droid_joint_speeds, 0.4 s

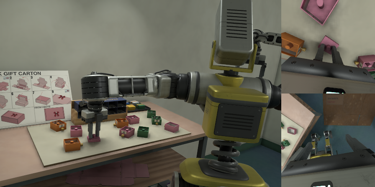R joints 148 45 -116 107 -49 96 -125, 352 -197 342, 0 0 -100, 0 -100 0, 110. L joints 88 130 -105 119 -97 75 -144, 143 530 38, 0 0 -100, 71 -70 0, 25. Torso joints 369. Base. Camera -832 280 490, 97 5 -23, 7 -99 9

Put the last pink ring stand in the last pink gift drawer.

[0.00, 0.00, 0.00, 0.00, 0.00, 0.00, 0.00, 0.00, 0.00, 0.00, 0.01, 0.01, 0.00, 0.00, 0.01, 1.00, 0.000, 0.000, 0.000, 0.000]
